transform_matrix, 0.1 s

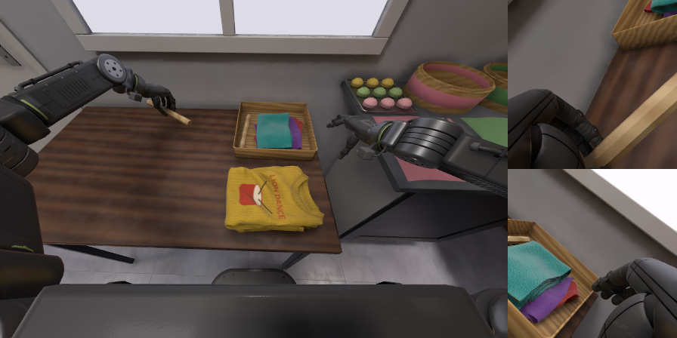R 475 -231 907, 31 20 -93, 92 17 34, 81, tips 12 -10 103, 18 88 105, 3 89 106, -11 90 102, -24 88 86. L 663 311 868, 4 -2 -100, -80 60 -5, 15, tips 12 -23 104, 18 -51 106, 3 -51 105, -11 -50 102, -23 -46 92. Base. Head 0 54. Camera 127 0 1246, 59 0 -81, 0 -100 0
right matrix: -0.225 0.924 0.308 0.475 0.966 0.170 0.196 -0.231 0.129 0.341 -0.931 0.907; gripper: 0.081; thumb: 0.012 -0.010 0.103; index: 0.018 0.088 0.105; middle: 0.003 0.089 0.106; ring: -0.011 0.090 0.102; little: -0.024 0.088 0.086
left matrix: -0.602 -0.798 0.040 0.663 -0.799 0.601 -0.024 0.311 -0.005 -0.046 -0.999 0.868; gripper: 0.015; thumb: 0.012 -0.023 0.104; index: 0.018 -0.051 0.106; middle: 0.003 -0.051 0.105; ring: -0.011 -0.050 0.102; little: -0.023 -0.046 0.092
base: 0.000 0.000 0.000
head: 0.002 0.941

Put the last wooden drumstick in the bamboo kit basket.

right matrix: -0.225 0.924 0.308 0.474 0.966 0.170 0.196 -0.231 0.129 0.342 -0.931 0.907; thumb: 0.012 -0.010 0.104; index: 0.018 0.089 0.104; middle: 0.003 0.090 0.106; ring: -0.011 0.089 0.102
left matrix: -0.743 -0.668 0.033 0.660 -0.669 0.742 -0.039 0.271 0.002 -0.051 -0.999 0.873; gripper: 0.001; thumb: 0.010 -0.039 0.099; index: 0.017 -0.042 0.103; middle: 0.003 -0.049 0.105; ring: -0.011 -0.045 0.101; little: -0.023 -0.047 0.092
head: 0.004 0.940
